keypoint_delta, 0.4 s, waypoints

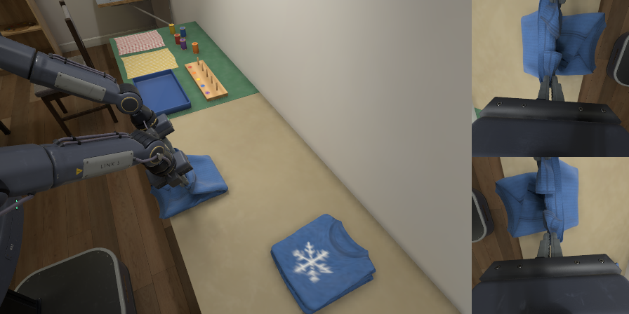R -170 646 467, 20 95 26, 87 -29 41, 3. L -230 645 593, 32 95 -1, -87 29 -41, 4. Base. Camera 1559, -1 75 66, 100 2 0

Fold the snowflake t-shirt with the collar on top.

R474516488533489514523487510 L471516489533489514523487510 B501500500
